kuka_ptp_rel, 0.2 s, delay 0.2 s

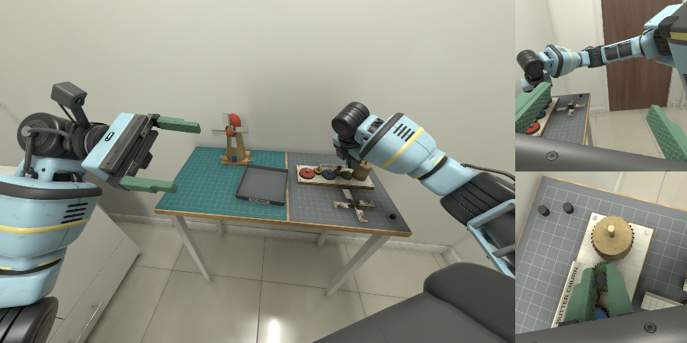R joints 94 53 -53 86 45 -110 -78, 573 -490 77, 6 -46 -88, -99 -11 0, 14. L joints 84 16 -23 93 -59 86 -63, 473 27 297, -40 -91 -7, -86 40 -31, 110. Torso joints 355. Head -17 41. Camera 213 -25 463, 72 -22 -66, -29 -96 0

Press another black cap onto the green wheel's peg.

R: PTP_REL {A1 -0.23, A2 0.05, A3 -0.01, A4 -0.06, A5 -0.05, A6 0.28, A7 0.02}
R: GRIP(0.0)
